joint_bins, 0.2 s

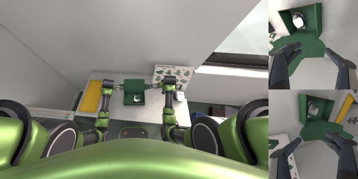R joints 5 0 110 -3 -92 -98, 518 -183 256, 22 58 -78, -21 81 54, 64, tips 0 -41 145, 12 40 147, -12 40 146. L joints -5 -3 110 -17 -86 -89, 515 157 229, 28 -42 -86, 23 90 -37, 63, tips 0 41 145, 12 -40 146, -12 -40 147. Torso joints 821. Base. Head 0 62. Camera 97 -1 1007, 47 0 -88, 0 -100 0

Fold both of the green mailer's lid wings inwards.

128 136 120 136 140 103 130 128 128 128 128 128 128 128 128 128 139 138 122 150 136 95 129 128 128 128 128 128 128 128 128 128 128 128 128 128 128 128
